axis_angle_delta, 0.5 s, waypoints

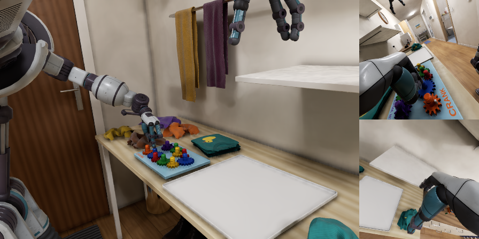R 563 -354 526, 0 0 -100, 100 0 0, 119, tips 21 -14 152, 30 130 154, 6 130 155. L 476 320 78, -2 -35 -94, -22 92 -34, 0, tips 30 -54 100, 26 -60 154, 9 -54 93. Camera 165 -845 518, 35 90 -26, 92 -38 -8

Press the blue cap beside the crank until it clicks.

right position: 0.3 0.1 -0.1; rotation: -0.23 0.97 0.10 0.1; thumb: 0.0 0.0 0.0; index: 0.0 0.0 0.0
left position: -0.1 0.0 -0.2; rotation: 0.88 0.47 -0.03 0.8; thumb: 0.0 0.0 0.0; index: 0.0 0.1 0.0; middle: 0.0 0.0 0.0
